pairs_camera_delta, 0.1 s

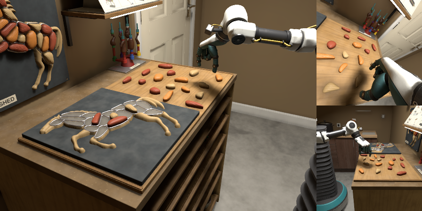R 194 -156 1055, 1 88 47, -55 -38 74, 48, tips 15 4 124, 15 90 125, 7 44 75, -10 40 66, -21 39 60. Base. Camera 471, -1 -88 -47

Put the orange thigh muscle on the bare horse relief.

position x=+32 y=-5 z=+42 rotation rx=+0.8 ry=+15.5 rz=+8.1 grip=-1 thumb thumb_x=+0 thumb_y=+0 thumb_z=+0 index index_x=+0 index_y=+0 index_z=+0 ring ring_x=+0 ring_y=+0 ring_z=+0 little little_x=+0 little_y=+0 little_z=+0 | base forward=+0 left=+0 turn_left=+0.0
